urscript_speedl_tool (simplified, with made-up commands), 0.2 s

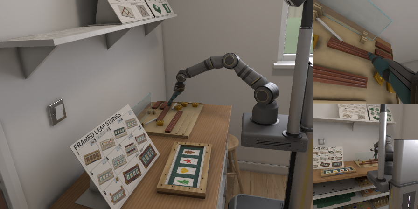R 94 632 1577, 22 94 -26, -62 34 71, 25, tips 47 87 62, 22 120 81, 4 129 86. Base. Camera 702, -3 36 93, 100 7 0

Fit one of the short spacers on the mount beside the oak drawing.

speedl(in_tool([0.000, 0.000, 0.000, 0.00, 0.00, 0.00]), a=5)
rq_move(139)
set_thumb([0.079, -0.138, 0.086])
set_index([-0.011, -0.058, 0.057])
set_middle([0.000, -0.053, 0.045])
set_base([0.000, 0.000, 0.00])
